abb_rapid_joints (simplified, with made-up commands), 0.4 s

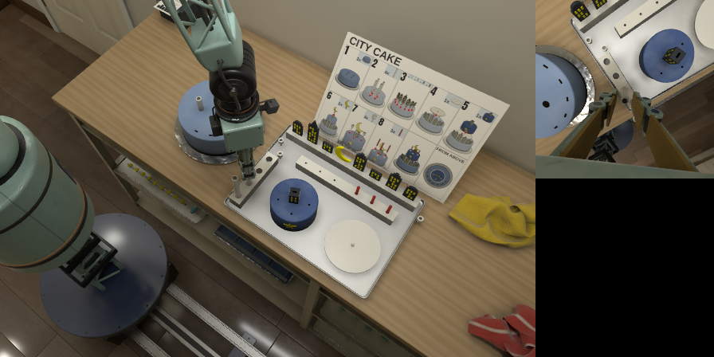R joints 50 38 129 0 13 -9, 403 -451 130, 0 0 -100, -66 -76 0, 34. Torso joints 220. Base. Camera 18 -824 1044, 37 30 -88, 58 -81 -3
MoveAbsJ [50.4,37.6,128.9,-0.4,13.5,-9.1], v10, fine, tool0;
g_MoveTo 34.1;
Set_torso [219.6];
Set_base [0.0,0.0,0.0];

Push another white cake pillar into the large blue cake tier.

g_MoveTo 13.1;
Set_base [0.1,0.1,0.0];
